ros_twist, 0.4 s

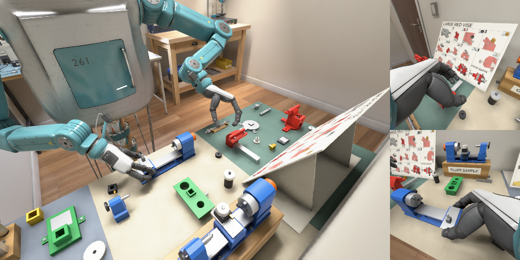R 347 3 47, -11 67 -73, 99 2 -13, 63, tips 15 9 125, 21 88 129, 4 87 125. L 438 281 142, 55 -33 -77, -50 -86 0, 43, tips 15 -18 124, 24 -76 125, 6 -76 125. Base. Camera 790 -99 503, -65 46 -61, 60 80 -3

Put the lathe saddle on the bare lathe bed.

right_twist: {linear: {x: -0.001, y: 0.113, z: 0.000}, angular: {x: 0.00, y: 0.00, z: 0.00}}
right_gripper: {position: 0.049}
right_thumb: {thumb_x: 0.000, thumb_y: 0.000, thumb_z: 0.000}
right_index: {index_x: 0.000, index_y: 0.000, index_z: 0.000}
right_middle: {middle_x: 0.000, middle_y: 0.000, middle_z: 0.000}
left_twist: {linear: {x: 0.000, y: 0.000, z: 0.000}, angular: {x: 0.00, y: 0.00, z: 0.00}}
left_gripper: {position: 0.043}
left_thumb: {thumb_x: 0.000, thumb_y: 0.000, thumb_z: 0.000}
left_index: {index_x: 0.000, index_y: 0.000, index_z: 0.000}
left_middle: {middle_x: 0.000, middle_y: 0.000, middle_z: 0.000}
cmd_vel: {linear: {x: 0.000, y: 0.000}, angular: {z: 0.000}}
